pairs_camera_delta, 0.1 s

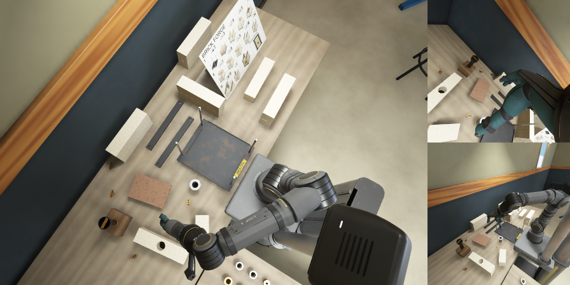R -110 262 812, 0 28 96, -86 -49 14, 81, tips 13 -17 100, 18 92 103, 3 92 104. Base. Camera 1243, 0 -27 -96

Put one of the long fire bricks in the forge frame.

position x=-36 y=-45 z=+43 rotation rx=-0.3 ry=-0.4 rz=+0.4 thumb thumb_x=-1 thumb_y=+4 thumb_z=+3 index index_x=+0 index_y=-3 index_z=+1 middle middle_x=+0 middle_y=-3 middle_z=+2 | base forward=+0 left=+0 turn_left=+0.0
